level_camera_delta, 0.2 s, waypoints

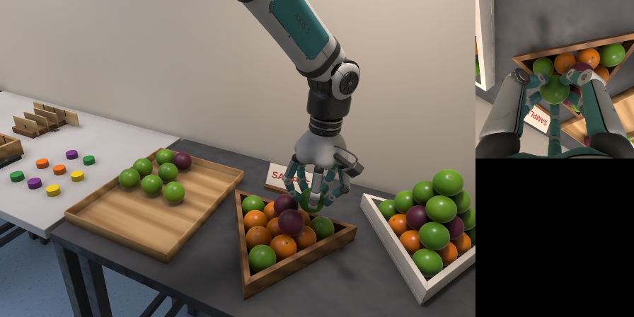R 173 426 610, 0 100 0, -86 0 51, 45, tips 0 -30 146, 28 -9 146, 17 25 146, -19 25 146, -30 -9 146. Base. Camera 1404, 2 49 87, 100 -4 0

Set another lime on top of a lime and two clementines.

R500526500500500500485t500506498i494502498m495494497r505494497l508503497 B501500500
